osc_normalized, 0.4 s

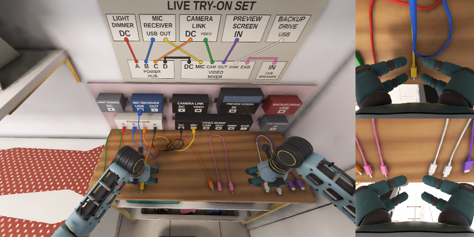R 335 -315 76, -2 0 -100, -1 -100 0, 24, tips 19 -20 109, 19 21 109, -19 20 109, -19 -21 109. L 366 145 18, 9 0 -100, -1 -100 0, 25, tips 19 20 109, 19 -21 109, -19 -20 109, -19 20 109. Base. Head 0 49. Camera 131 -1 670, 66 0 -75, 0 -100 0

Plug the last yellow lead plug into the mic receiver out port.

[-0.002, 0.002, 0.001, 0.000, 0.000, 0.000, 0.56, 0.000, 0.000, 0.000, 0.000, 0.000, 0.000, 0.000, 0.000, 0.000, 0.000, 0.000, 0.000, 0.008, 0.007, -0.045, 0.005, -0.282, 0.023, 0.56, 0.000, 0.000, 0.000, 0.000, 0.000, 0.000, 0.000, 0.000, 0.000, 0.000, 0.000, 0.000, 0.000, 0.000, 0.000, 0.000, 0.000]
